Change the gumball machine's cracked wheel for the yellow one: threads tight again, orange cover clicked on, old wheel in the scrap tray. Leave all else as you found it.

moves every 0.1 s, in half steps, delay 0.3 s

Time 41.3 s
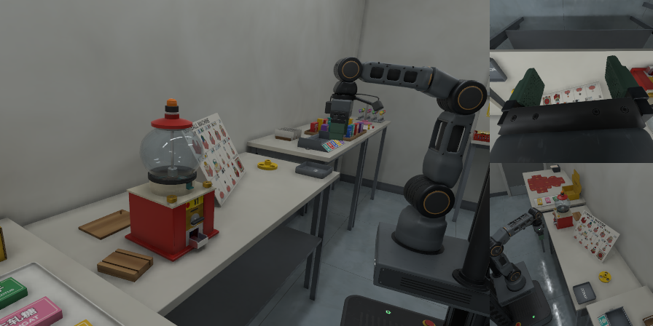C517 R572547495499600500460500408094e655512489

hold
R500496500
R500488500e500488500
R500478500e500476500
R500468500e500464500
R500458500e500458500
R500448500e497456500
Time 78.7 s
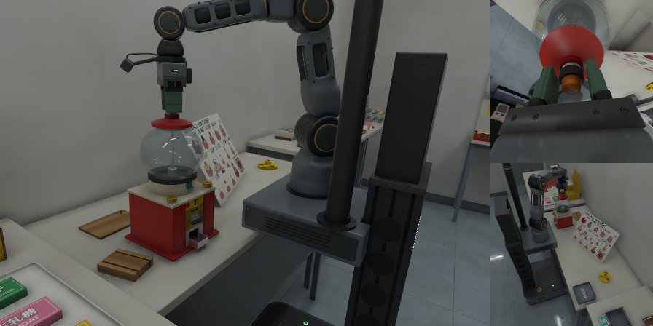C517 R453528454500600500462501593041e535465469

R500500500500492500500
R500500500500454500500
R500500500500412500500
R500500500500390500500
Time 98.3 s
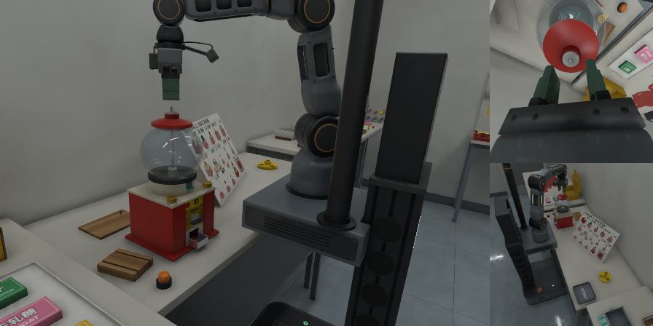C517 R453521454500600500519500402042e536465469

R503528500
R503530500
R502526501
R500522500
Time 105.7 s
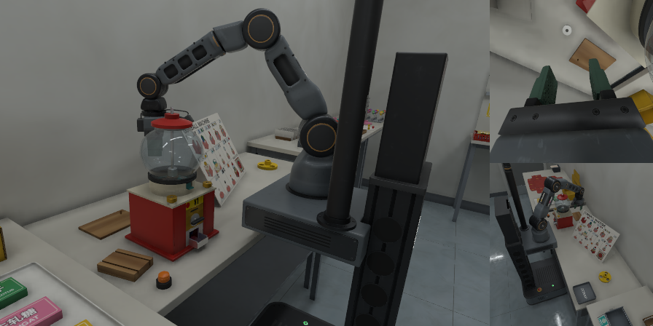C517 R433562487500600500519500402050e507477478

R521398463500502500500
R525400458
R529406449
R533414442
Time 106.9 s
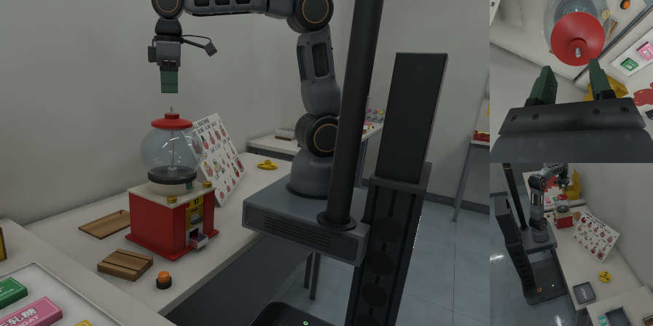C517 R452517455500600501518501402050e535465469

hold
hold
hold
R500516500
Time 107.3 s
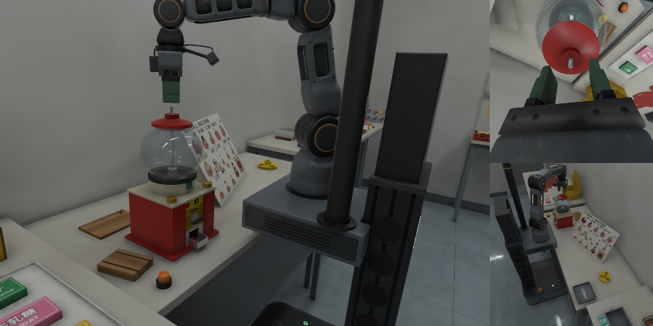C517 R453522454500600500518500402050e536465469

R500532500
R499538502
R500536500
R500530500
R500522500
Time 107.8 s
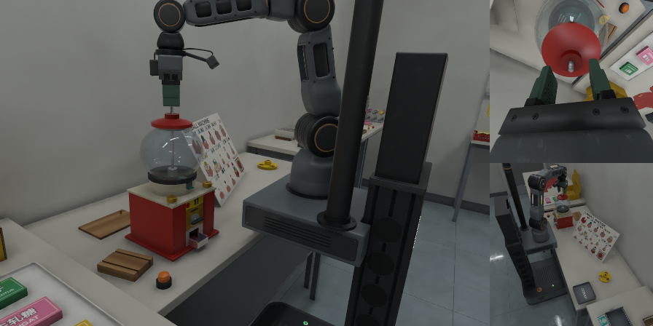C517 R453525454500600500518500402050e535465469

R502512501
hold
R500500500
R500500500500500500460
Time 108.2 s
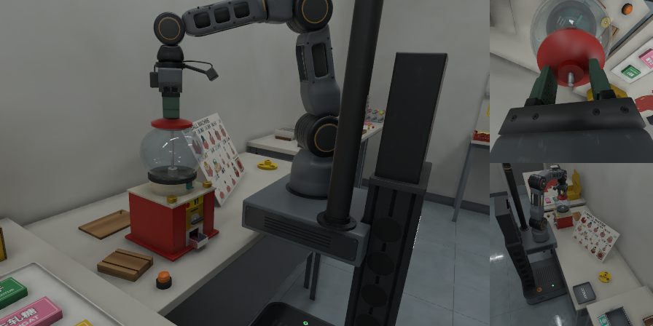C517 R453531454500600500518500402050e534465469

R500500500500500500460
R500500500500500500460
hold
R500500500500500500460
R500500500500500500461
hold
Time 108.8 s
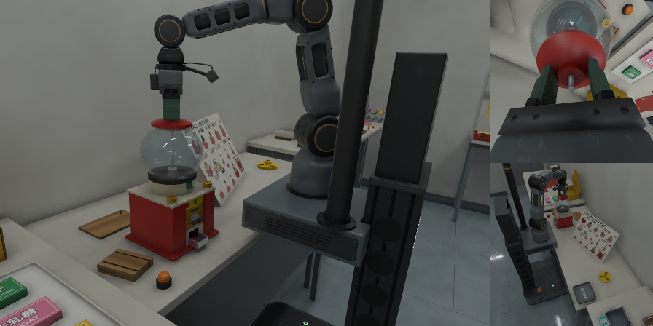C517 R453532454500600500518500402044e534465469

hold
R500496500
R500484500
R500468500
R500450500
R499440502
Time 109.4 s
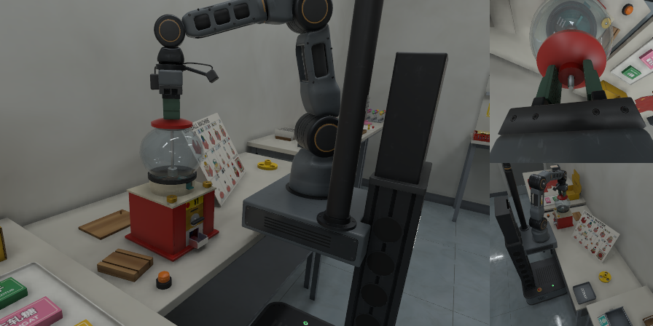C517 R453532454500600500518500402035e534465469

R499446502
R500460500
R500478500
hold
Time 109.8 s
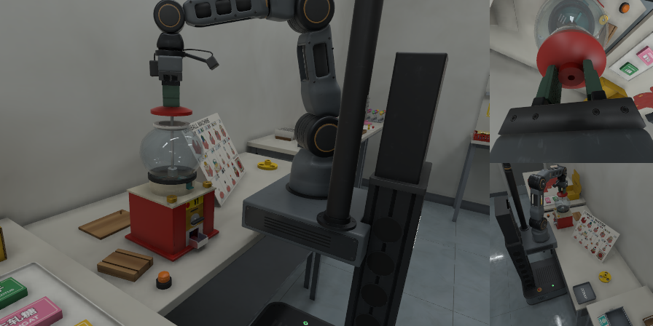C517 R453523454500600500518500402035e536465469

hold
hold
R505484509
R513472523500502500500
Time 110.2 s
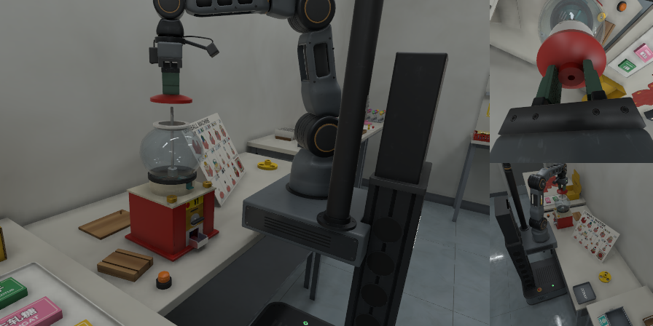C517 R453517454500600500518500402035e536465469

R526478551500508500500
R537496572500512500500
R546516587500514500500
R550528592500514500500
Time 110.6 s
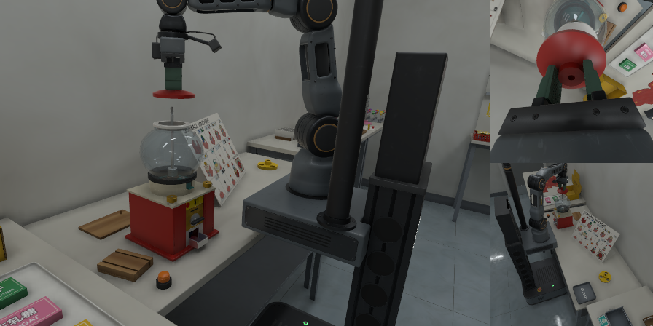C517 R455514457500600500517500402035e537464470

R550536592500514500500
R548542591501514498500
R548546591501516498500
R548548588501516498500
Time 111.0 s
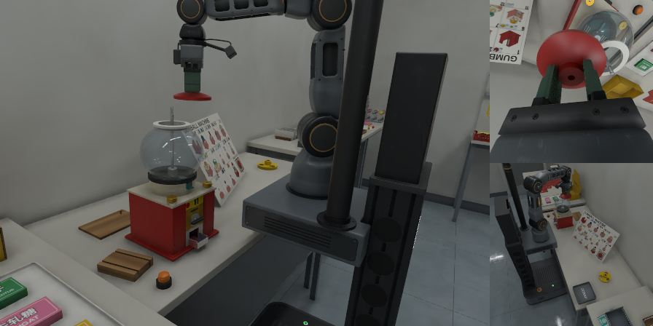C517 R464518475500600499507499400035e548463472

R548548588500514500500
R546552587500514500500
R546554587501516498500
R546554587503516500500
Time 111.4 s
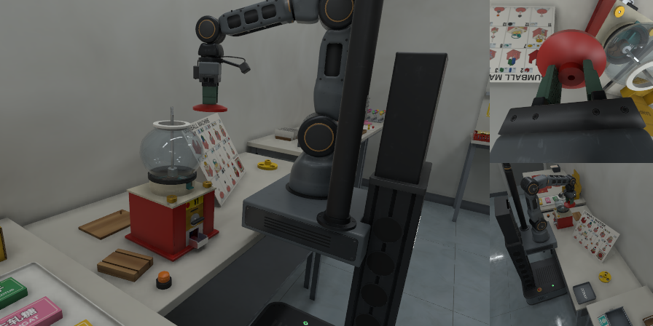C517 R475528494500600499496499400035e554463472

R545554586503514500500
R546558584500514500500
R544560583500516500500
R543560584501516498500
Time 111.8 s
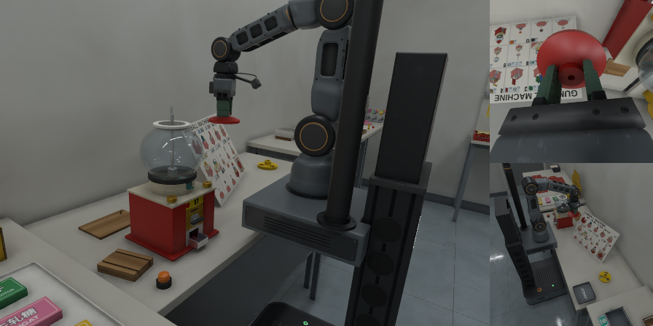C517 R484539512500600500485500401035e554463471

R544560583501514498500
R544562583501514498500
R543562582502516501500
R543564582502516501500
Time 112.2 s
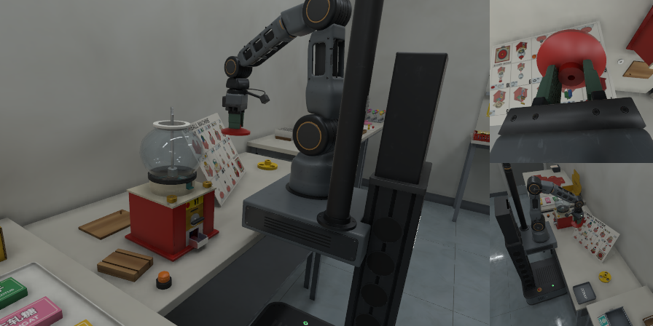C517 R494551530500600499474499403035e548463476

R541564580501514498500
R541568580501514498500
R539568576501516498500
R539570576500516500500
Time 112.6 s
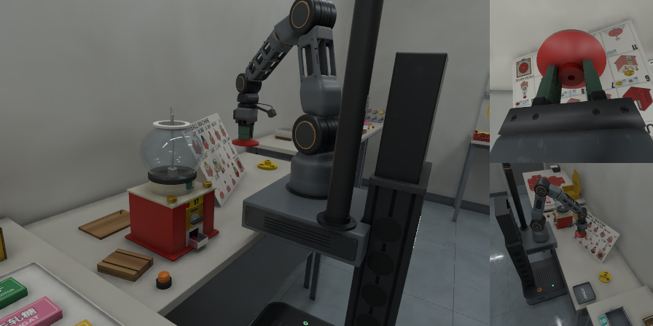C517 R503565547500600499464499407035e541465487

R539572576500514500500
R538576575503514500500
R536580571503516500500
R534582564500514500500
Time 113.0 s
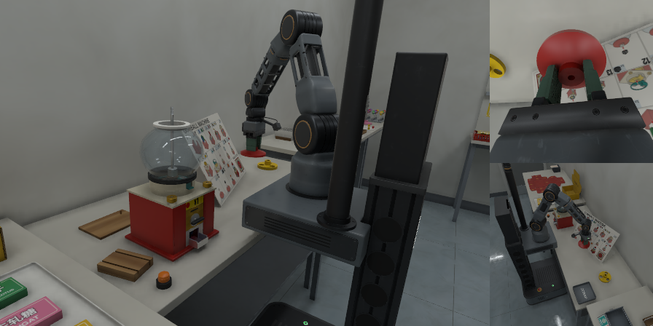C517 R511579563500600499454499411035e537471504

R528586552500510500500
R520586539
R510568520
R502550507
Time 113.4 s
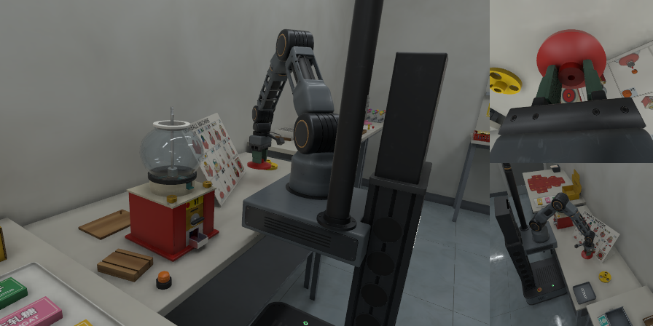C517 R519596578500600499445499416035e536482521

R499536502
R497528500
R500516500
hold
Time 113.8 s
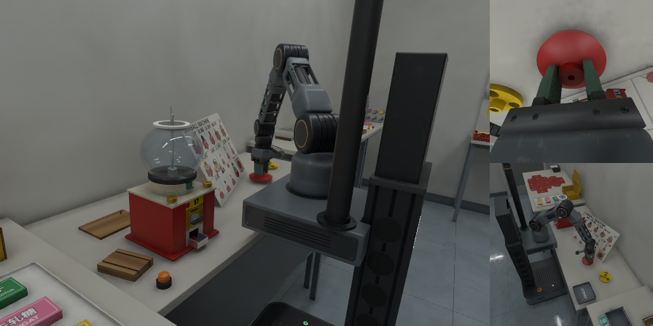C517 R521609581500600500444500417035e535492531

hold
hold
R498502499
R498502499500500500515
hold
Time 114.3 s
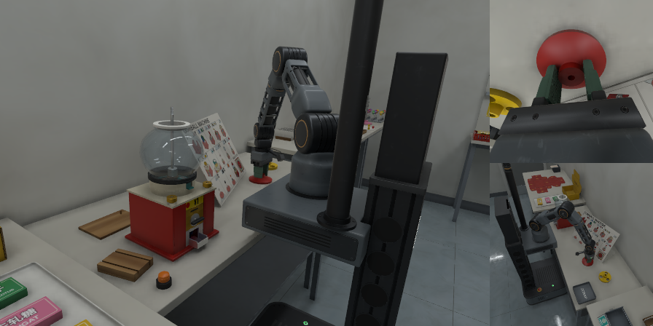C517 R521611581500600500444500417035e535494532

hold
hold
hold
hold
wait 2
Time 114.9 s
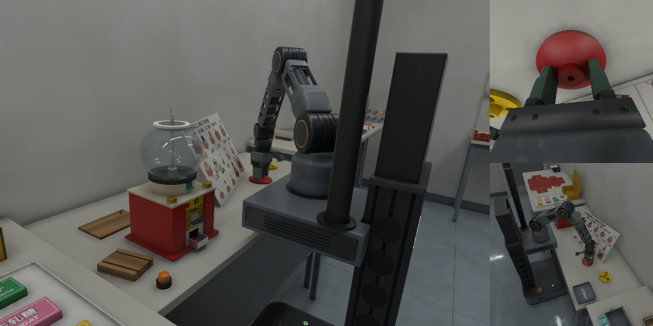C517 R521612581500600500444500417050e535494532

R500476500
R500450497500500500476
R492428481500496500500
R481420462500492500500
R472418445500488500500
R467422431500486500500
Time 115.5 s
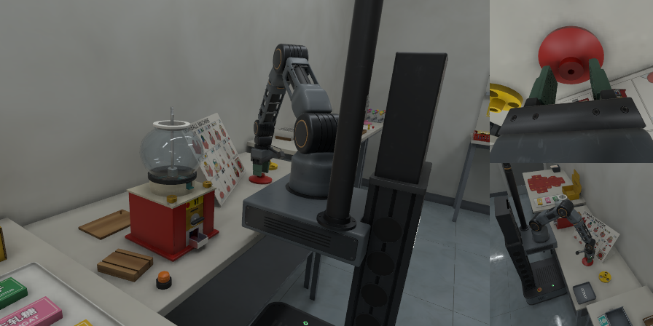C517 R521606581500600500444500417050e535491530

R465426425498484499500
R462430422497484500500
R460434421497486500500
R461436419500486500500
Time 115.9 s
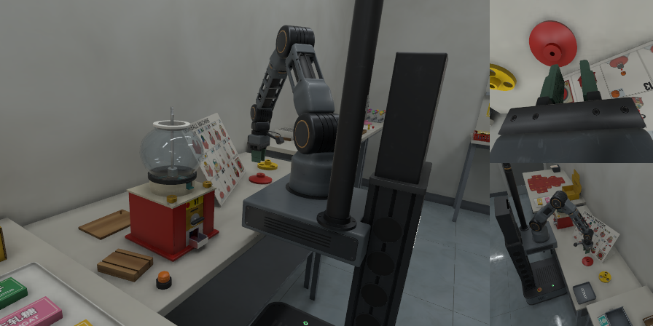C517 R516590570500600501451501413026e535478516

R460438418500484500500
R460440415497484500500
R458442414497486500500
R460444415500486500500
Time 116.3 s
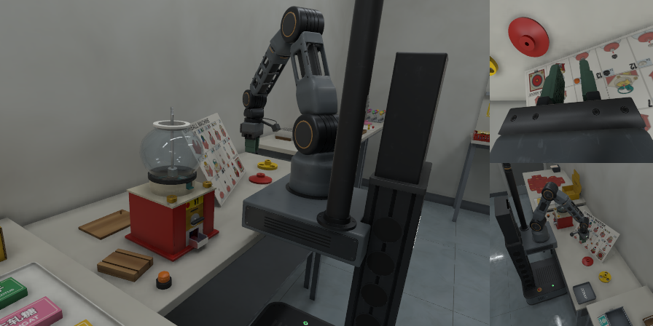C517 R507575554500600501461501408026e537469498

R456442413500484500500
R456444413497484500500
R458446414497486500500
R456446413498486499500
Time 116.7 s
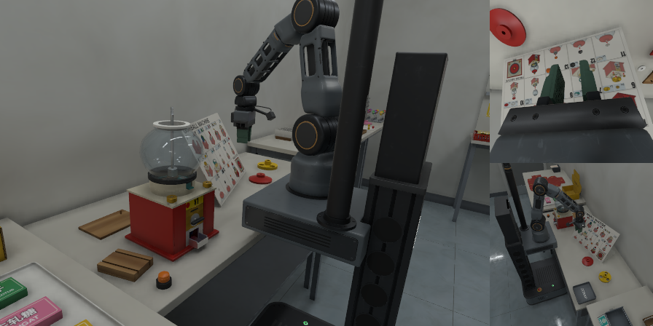C517 R499563536500600501471501404026e543464482

R456446410500484500500
R455448412499484502500
R455448412499484502500
R455450412498486499500
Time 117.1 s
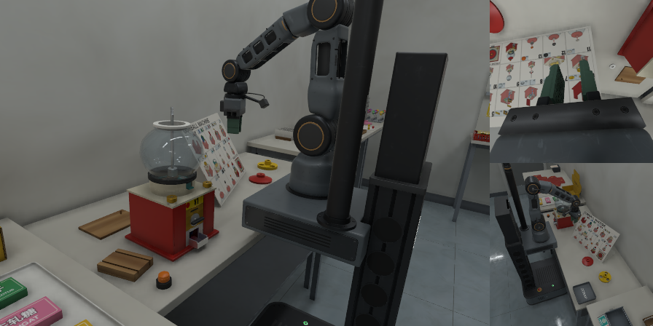C517 R490551517501600500481500402026e551463473

R453452408498486499500
R453454408497484500500
R454454409499484502500
R453456408499486502500
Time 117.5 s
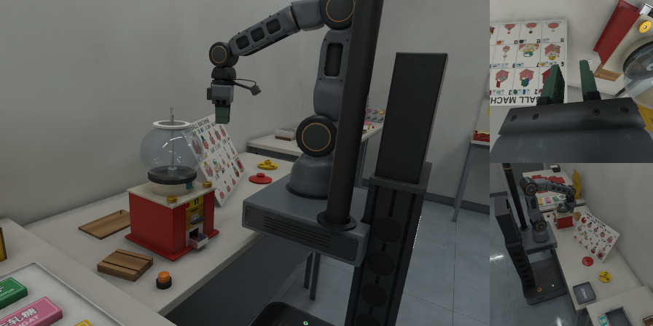C517 R481540498500600501492501400026e556463471

R451458406498486499500
R450460405498484499500
R451462406499484502500
R453466405499486502500
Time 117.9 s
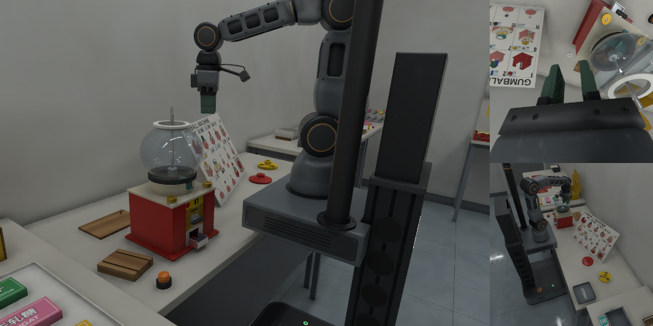C517 R472530479500600501503501400026e554463472

R453474405500488500500
R455486412498492499500
R468502434
R480516461499498502500
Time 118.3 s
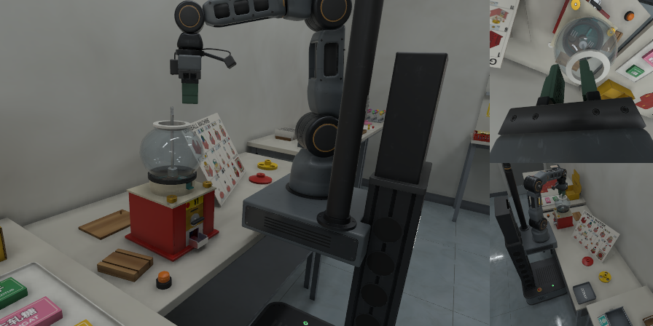C517 R462522459500600500514500401026e545463471

R491514483
R495506494
hold
hold
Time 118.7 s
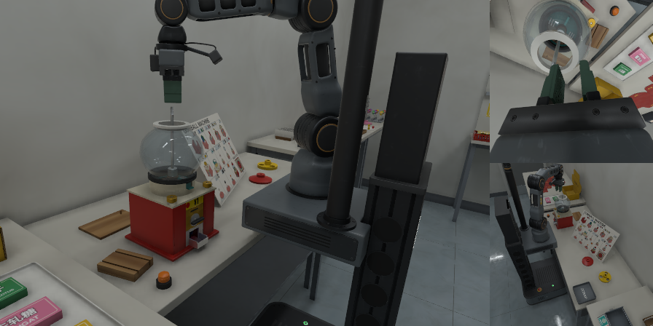C517 R455522445500600500518500402026e536465468

hold
R502516501
R502534501
R500544500
R500544500
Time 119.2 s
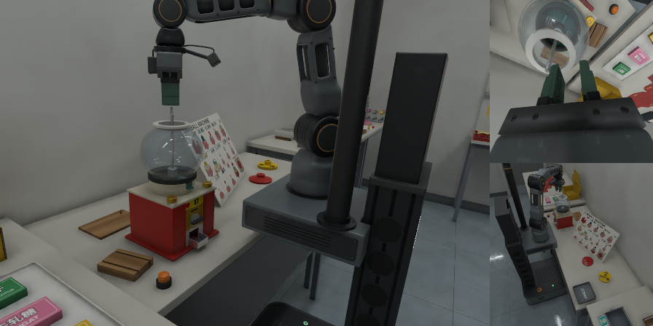C517 R455523444500600500518500402026e535465468

R500542500
R500536500
R500530500
R502522501
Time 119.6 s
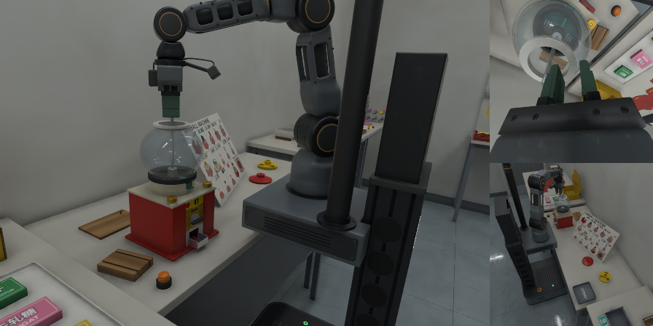C517 R455531444500600500518500402026e534465467

R502512501
R500504500
hold
R500500500500500500474
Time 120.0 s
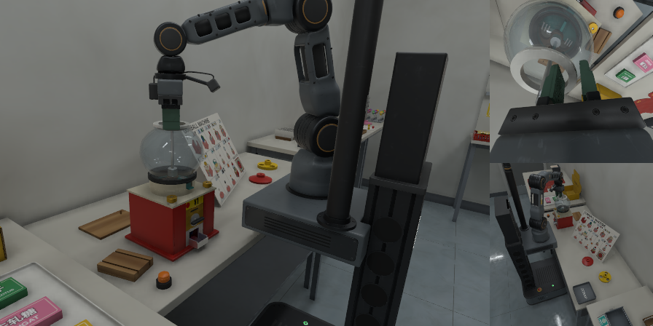C517 R455537444500600500518500402026e533466467

hold
hold
hold
hold
hold
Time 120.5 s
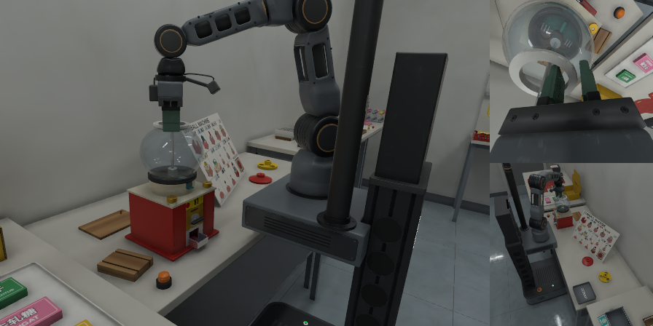C517 R455538444500600500518500402026e533466467

R500498500
R500482500
R500464500
R500446500
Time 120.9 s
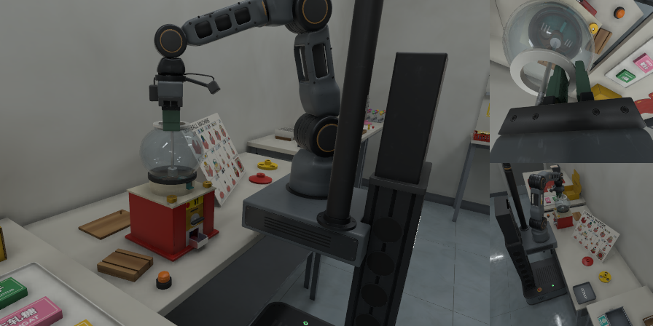C517 R455538444500600500518500402015e533466467

R499436502
R499440502
R500454500
R498476499
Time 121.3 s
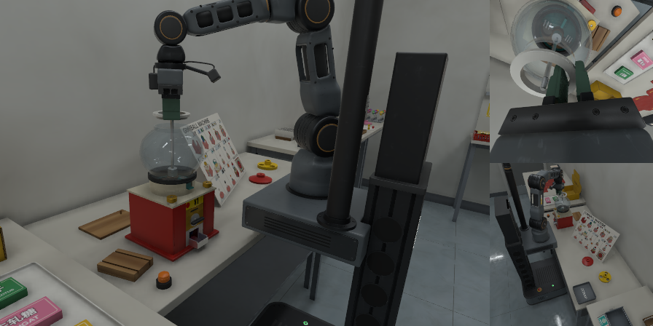C517 R455529444500600500518500402015e535465467

hold
R500500500
hold
R503498502
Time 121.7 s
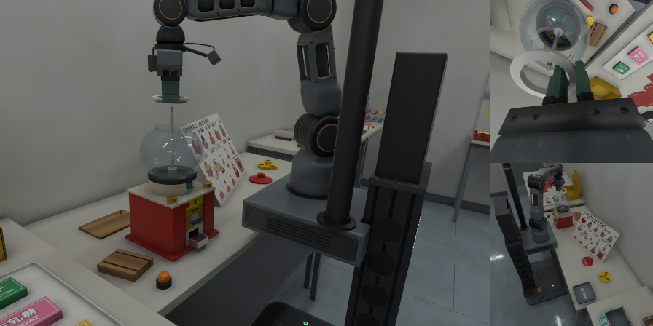C517 R455521444500600500518500402015e536465468

R509484512
R518472526
R535478553
R552496576
R561514591
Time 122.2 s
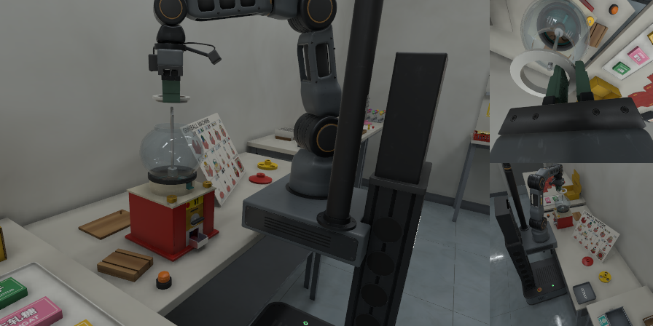C517 R455520445500600500519500402015e537465468

R564524593
R563532592501500498500
R566536592
R564540590
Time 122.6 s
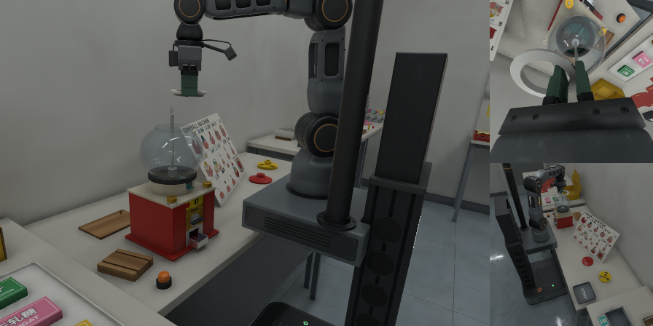C517 R465519460499600500519500402015e549463472

R562542589
R562544589
R561546588
R561548588500500500500
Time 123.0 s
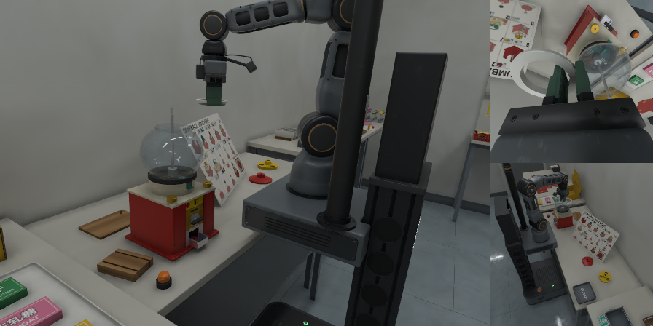C517 R479526479500600500518500402015e562464471

R560548590
R561550588
R559552587
R561552588
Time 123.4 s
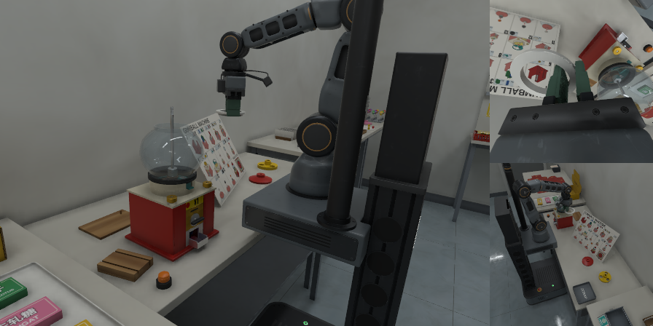C517 R491536497500600499519499402015e567465466

R561552588
R559556587
R558556585501500498500
R559558587
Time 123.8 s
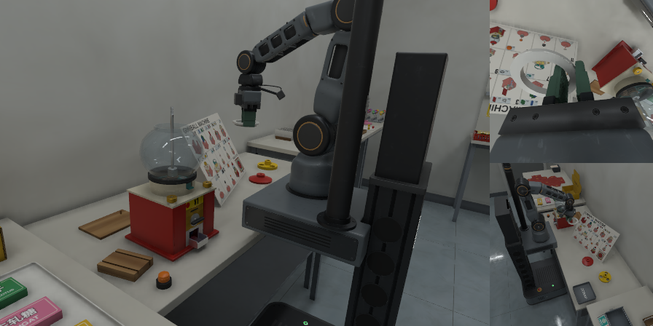C517 R504547516499600499518499402015e561464463

R559558587
R556558584
R557560583
R557562583
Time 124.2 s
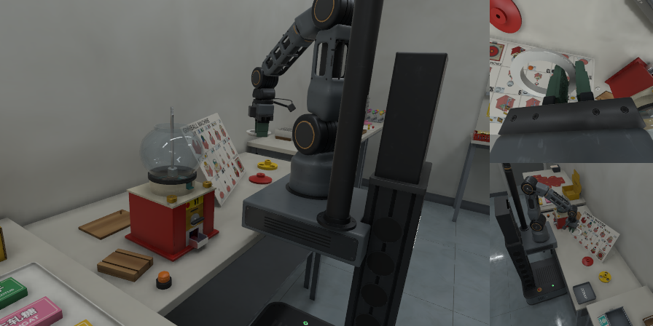C517 R517559534500600499518499402015e552463472

R556564584
R554564583
R554566580
R554568580
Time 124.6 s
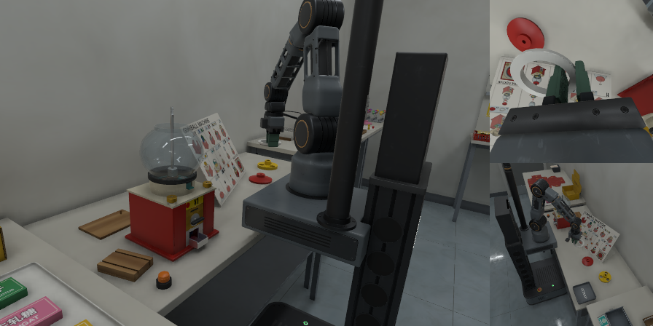C517 R529571551500600499518499402015e546465490

R553572579
R551576575
R549582571
R542586563
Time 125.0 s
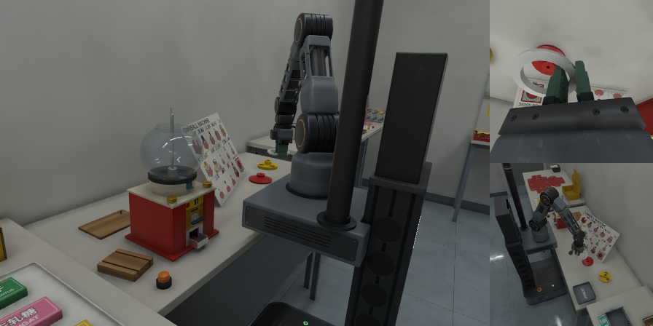C517 R540585568500600499518499402015e547473511

R532586550
R519574528502500501500
R507558511
R500542503
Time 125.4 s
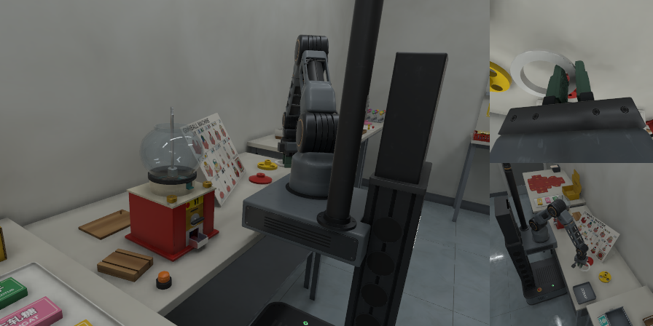C517 R550601582500600499518499402015e551487528

R499530502
R500516500
hold
hold
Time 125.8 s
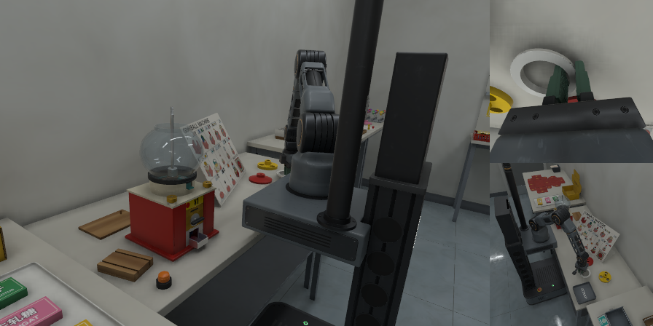C517 R553614586500600500518500402015e552496536

R500502497
R498500499497500500511
hold
hold
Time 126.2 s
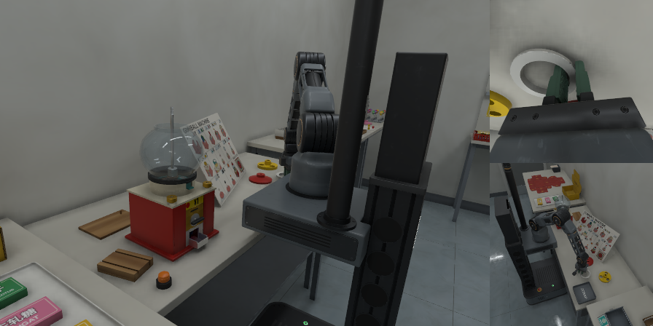C517 R553615586500600501518501402015e552497537

R500502500500500500500
R500500500
hold
hold
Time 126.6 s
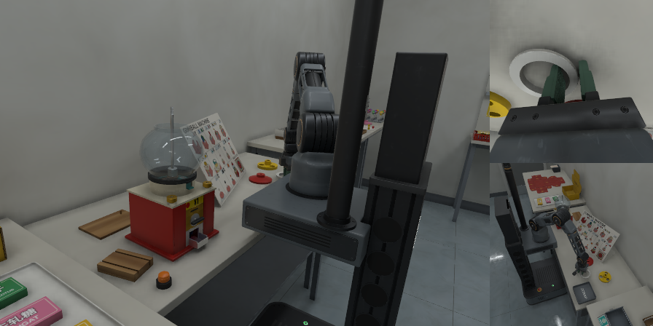C517 R553615586500600500518500402026e552497537

hold
R500476500
R497450498500500500540
R486428482500500500540
R474418465500500500540
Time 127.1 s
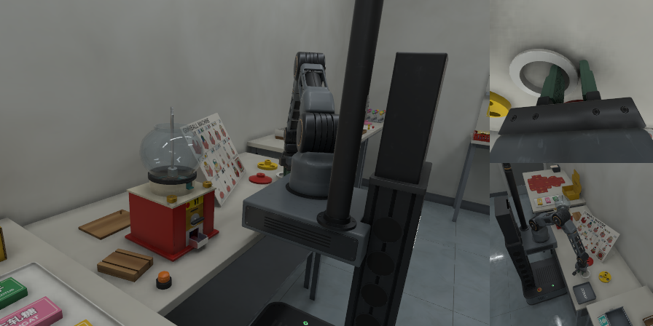C517 R553615586500600500518500402026e552497537

R462416448500500500540
R454420439500500500540
R449426432497500500540
R447428428497500500540
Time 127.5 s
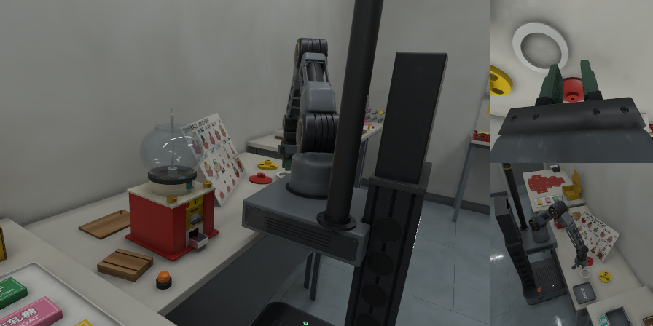C517 R549599581500600500518500402033e551487528

R447432428500500500538
R444434426
R442436425
R442436425
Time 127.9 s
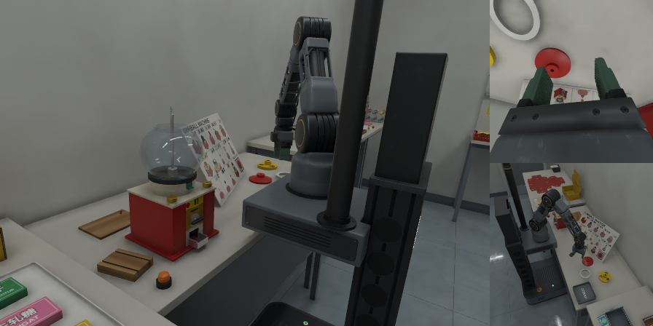C517 R538584567500600500518500402069e547474511

R442438425
R443440423
R442442425
R441442423
